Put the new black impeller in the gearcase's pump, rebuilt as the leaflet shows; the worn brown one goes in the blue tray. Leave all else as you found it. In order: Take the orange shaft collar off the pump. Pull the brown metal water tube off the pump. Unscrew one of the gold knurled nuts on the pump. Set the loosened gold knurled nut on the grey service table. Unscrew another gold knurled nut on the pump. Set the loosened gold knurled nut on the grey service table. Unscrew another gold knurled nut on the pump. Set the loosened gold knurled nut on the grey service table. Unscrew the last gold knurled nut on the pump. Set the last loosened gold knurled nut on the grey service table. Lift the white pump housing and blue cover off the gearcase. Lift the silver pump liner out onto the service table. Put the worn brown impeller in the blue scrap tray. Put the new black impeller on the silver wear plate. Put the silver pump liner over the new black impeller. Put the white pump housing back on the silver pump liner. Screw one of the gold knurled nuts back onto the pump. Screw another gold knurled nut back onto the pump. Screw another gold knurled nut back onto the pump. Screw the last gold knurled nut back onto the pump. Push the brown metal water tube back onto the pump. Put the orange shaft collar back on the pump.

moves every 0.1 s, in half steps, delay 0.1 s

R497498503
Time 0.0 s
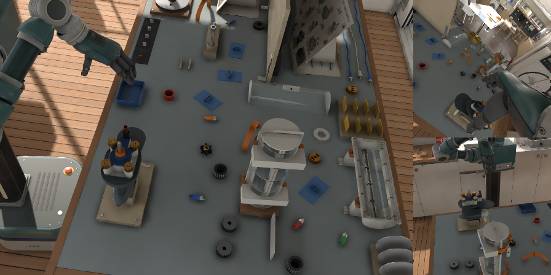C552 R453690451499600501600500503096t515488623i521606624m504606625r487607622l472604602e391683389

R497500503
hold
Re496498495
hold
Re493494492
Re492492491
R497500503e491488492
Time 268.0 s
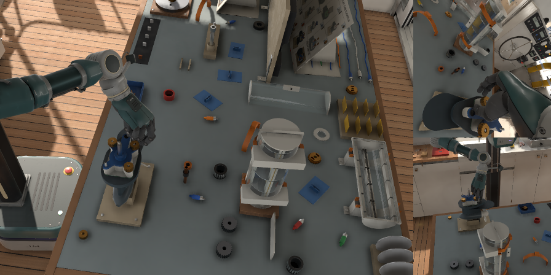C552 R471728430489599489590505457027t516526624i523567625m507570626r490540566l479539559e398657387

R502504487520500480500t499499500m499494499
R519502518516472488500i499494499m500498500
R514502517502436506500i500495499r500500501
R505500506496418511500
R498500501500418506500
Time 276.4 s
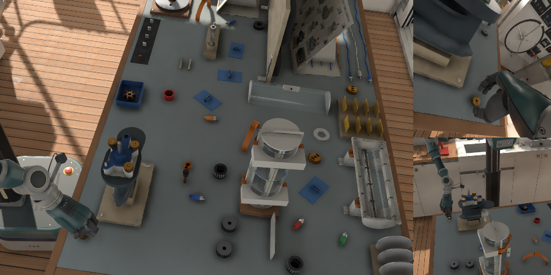C552 R437776386500600501593501464036t515521624i523572626m506573626r490540566l479539560e358668378

hold
hold
hold
hold
hold
hold
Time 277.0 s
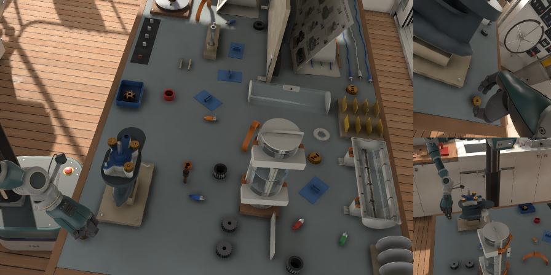C552 R437776386500600501593500464036t515521624i523572626m506573626r490540566l479539560e357669378

hold
R498498501
R497496497
R498494494
hold
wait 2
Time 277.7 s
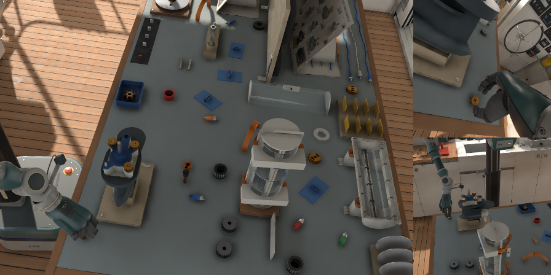C552 R437775385500600501593500464036t515521624i523572626m506573626r490540566l479539560e356669378

R500514500498500501500
R500516497
hold
R498498501500500500500
R497498503
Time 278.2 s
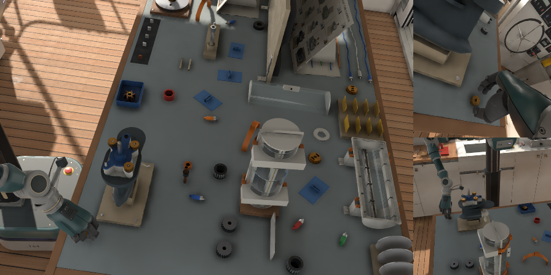C552 R438777384499600500593501464036t515521624i523572626m506573626r490540566l479539560e358670378

hold
R498496501
R498476501
R497458503
R497466503
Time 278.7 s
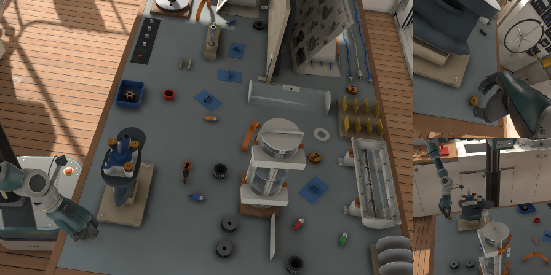C552 R438774384499600501593501464036t515521624i523572626m506573626r490540566l479539560e356670379

hold
hold
R498500501
R498498501t500503500i500496500m500497500
Rt500505500i500494500m500494500
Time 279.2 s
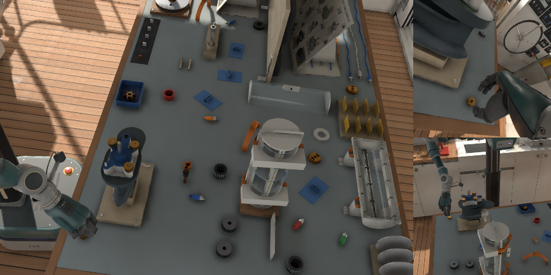C552 R437771384499600500593501464036t515521624i523572626m506573626r490540566l479539560e352670379

Ri500494500
Rt500504500i500494500m500494500
Rt500504500i500494500m500494500
Rt500504500i500494500m500494500
Rt500504500i500494500m500494500
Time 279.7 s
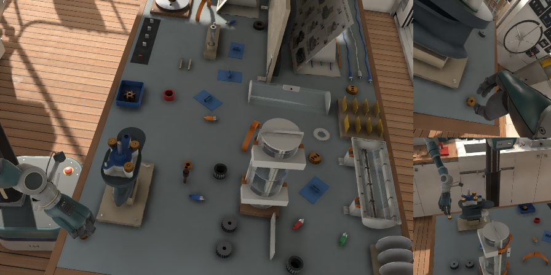C552 R437771384499600500593501464020t515528624i524562626m506563626r490540566l479539560e352670379

Rt500504500i500494500m500494500
Rt500504500i500494500m500494500
Rt500504500i500493499m500494499
Rt500505500i500494499m500494499
Rt500505500
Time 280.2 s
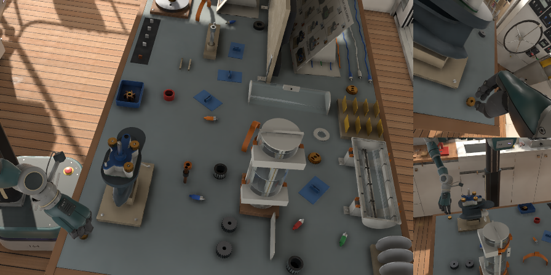C552 R437771384499600500593501464004t515534624i524553625m506554625r490540566l479539560e352670379

Rt500505500
Rt499505500
R498494501t499505500
R500472503t500503499i500499500m500499500e487488501
R500444503500502500500t501508497i499496499m500496499r500500498l500501498e474482501
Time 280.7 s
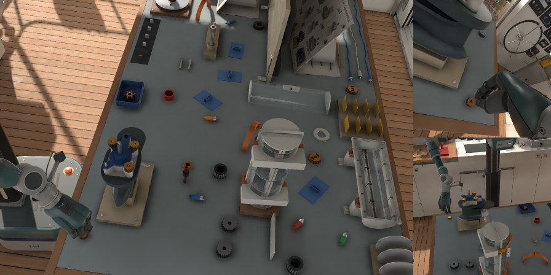C552 R437770384499600501593501464000t515540625i524551625m506551625r490540566l479539560e352670379

R504420510500508500500t502514494i498493497m499493496r500500497l501500497
R511404519500514500500t500506498i499497499m499497499l501500497
R521394524500518500500t500503499i499499499m500499499r500500497l501500497
R522396526500522500500m500499500r500500497
R522396526500524500500l500501498e500506500
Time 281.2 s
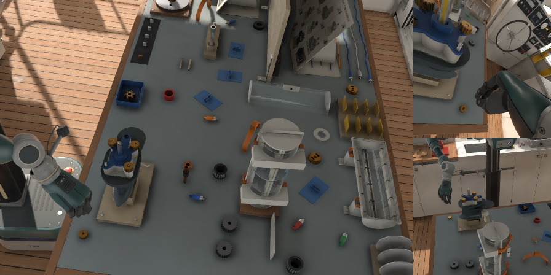C552 R440746387499600500589501454000t515542624i523550625m506550625r490540562l479539556e344667380

R524396527500524500500r499501498e511508498
R524396527500522500500e524506495
R526400530500522500500r500501500
R536422548501524502500
R551448562500524500500
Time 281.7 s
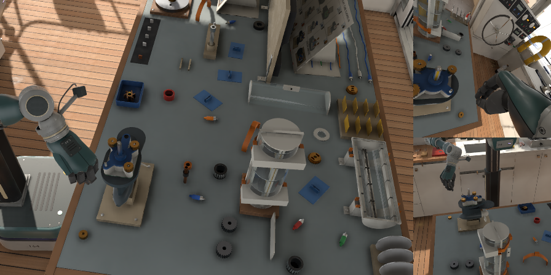C552 R447719395500600501577501436000t515542624i523551625m506550625r490541560l479540554e348668379

R544486554498518501500
R529512536498510501500
R512516516
R500504506500502500500
hold
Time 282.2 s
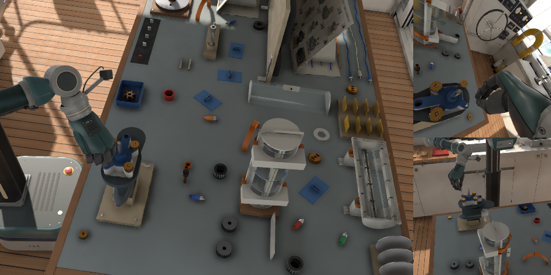C552 R455718405499600501569501427000t515542624i523551625m506550625r490541561l479540554e367665379

hold
hold
hold
R498500504
R498502507
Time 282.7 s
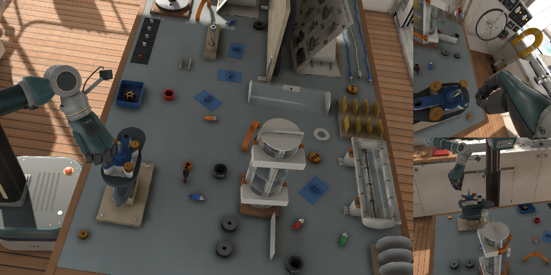C552 R455718405499600501568501427000t515542624i523551625m506550625r490541561l479540554e367665379

R501502510
R502502509
R500500506
hold
hold
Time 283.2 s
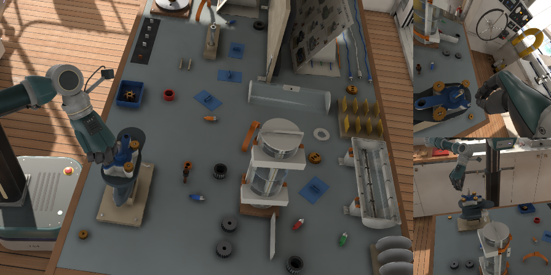C552 R455718406499600501569501427000t515542624i523551625m506550625r490541561l479540554e368665379

hold
R487512488500526500500t500501499i500499500m500500499l500500501
R474528473499554498500t500492500i501508501m501509500r500500502l500500502
R464540462499572498500t500483501i501518501m500519501r500499505l501498503
R460544458500582500500t500481501i500520500m500520501l500498503
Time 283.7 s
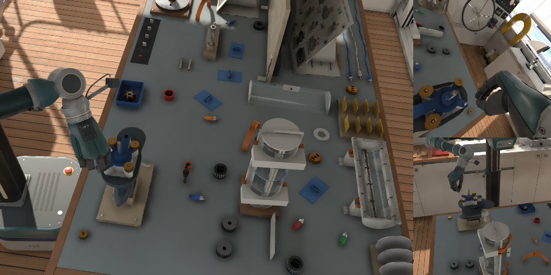C552 R452722402500600501547501412002t515538624i524554625m506555625r490541562l479540556e370665379

R459546456500588500500m500514500l500499502
R461546455499590498500
R459548456497588500500l500501501
R462550459498588501500
R470554468500588500500e533502508
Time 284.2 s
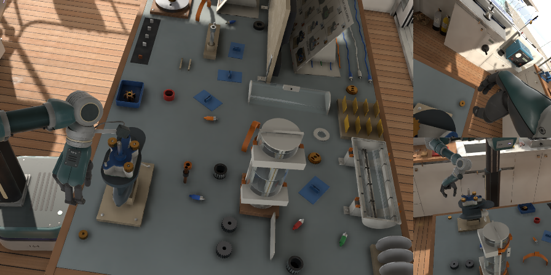C552 R442736389501600501468501405036t515521625i524572625m507573625r490540565l479539559e376667380

R478558477500588500500l500500501e542506509
R484564485500588500500e546512513
R492568491499588498500
R495572497499588498500
R497574500499586498500
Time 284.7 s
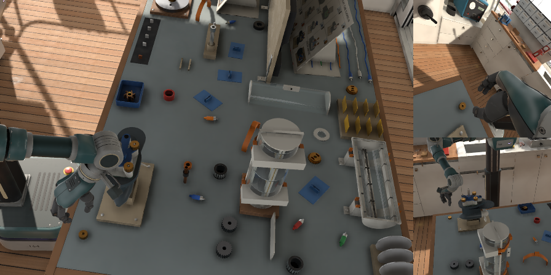C552 R438754384501600500408501461036t515521625i524572625m507573625r490540566l478539560e387670383

R498574501499586498500
R498572501499582498500
R497562500502564499500
R496548501502542499500
R497526503500522497500
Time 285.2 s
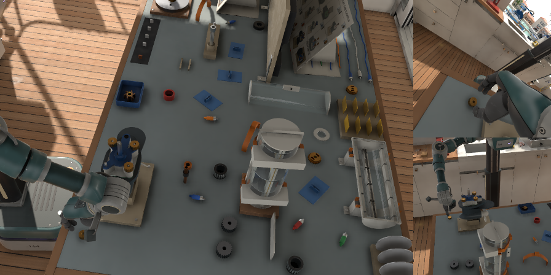C552 R438773384500600500405500530036t515521625i524572625m507573625r490540566l478539560e396679388

hold
hold
hold
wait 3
R496498501
hold
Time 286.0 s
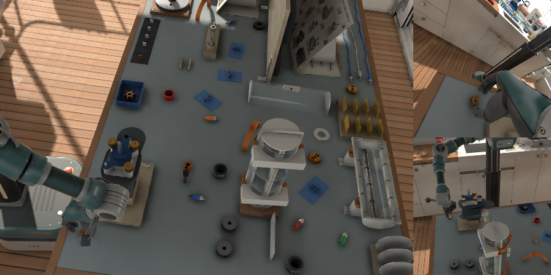C552 R438775384501600500407501536036t515521625i524572625m507573625r490540566l478539560e397681388

R497498503
hold
hold
R498518507e519506515
R496536511498500501500e526518520
R497540508
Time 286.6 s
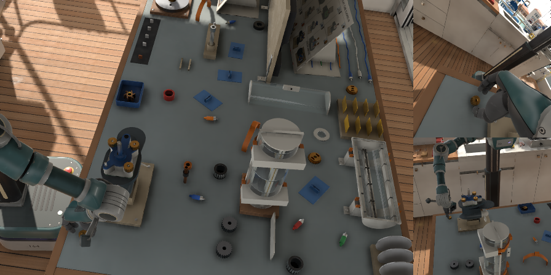C552 R437778384500600500407500536036t515521625i524572625m507573625r490540566l478539560e397681389

R497530503
R497512503
R496502501
hold
hold
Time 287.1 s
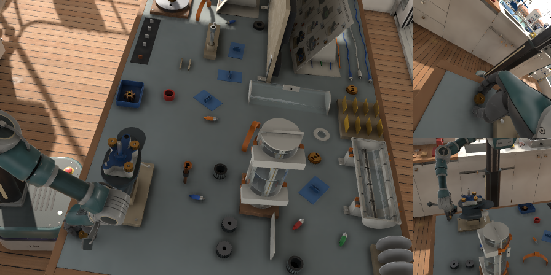C552 R437783385500600500407500536036t515521625i524572625m507572625r490540566l478539560e400685392

Rt500504500i500497500m500498500
Rt500506500i500495500m500495500
hold
Rt500505500i500495500m500495500
Rt500505500i500495500m500495500
Rt500505500i500495500m500495500
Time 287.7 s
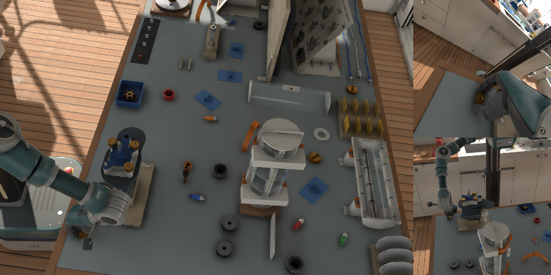C552 R437783385500600500407500536026t515526625i524567625m507567625r490540566l478539560e400685392

Rt500505500i500495500m500495500
Rt500504499i500498500m500499500
Rt501511496i499496498m500497498r500500499l501500498
Rt501517494i499493497m499494497r500500497
Rt502518494i499492497m499492496l501500497
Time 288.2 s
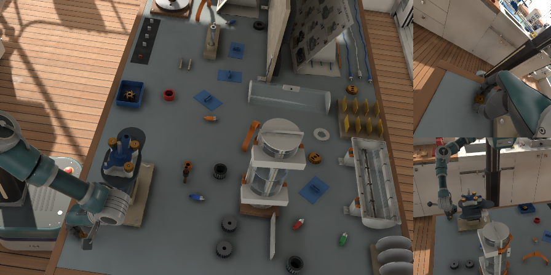C552 R437783385500600500407500536020t515529625i524563626m507564625r490540565l479539559e400685392

Rt501511497i499494498m500495498r500500497
R498494501r500500497l501500497
R498472501
R497444503r500500497l500500498
R498416507r499500497l500500498
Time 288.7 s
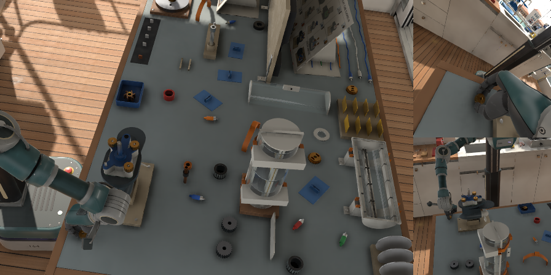C552 R437781385500600500407500536019t515530624i524563625m507564625r491540561l480539555e399684391

R502400511
R507394515t501512497m499494498r500501498l500501498
R510394518501502502500t502514496i499493498m499493497
R510394518t502515496i499492498m499492497
R510394518t502516495m500492497r499501499l500501499
